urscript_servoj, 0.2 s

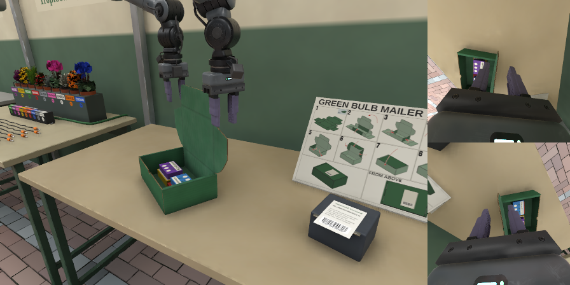R joints 89 17 -122 63 -60 14 40, 594 -181 264, 1 0 -100, -98 -18 -1, 40. L joints 85 25 -109 80 -68 -2 67, 527 159 264, 0 0 -100, 98 19 1, 40. Torso joints 655. Base. Camera 374 -795 458, 28 89 -37, 95 -31 -3
servoj([1.5607, 0.2905, -2.1360, 1.0975, -1.0447, 0.2359, 0.6907]) # right
rq_move(146) # right
servoj([1.4764, 0.4307, -1.9062, 1.4014, -1.1884, -0.0294, 1.1737]) # left
rq_move(147) # left
set_torso([0.655])
set_base([0.000, 0.000, 0.0000])

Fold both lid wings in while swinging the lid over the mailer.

servoj([1.5609, 0.2893, -2.1356, 1.0959, -1.0445, 0.2360, 0.6891]) # right
servoj([1.4775, 0.4281, -1.9062, 1.3952, -1.1886, -0.0288, 1.1704]) # left
set_base([0.000, 0.000, -0.0001])
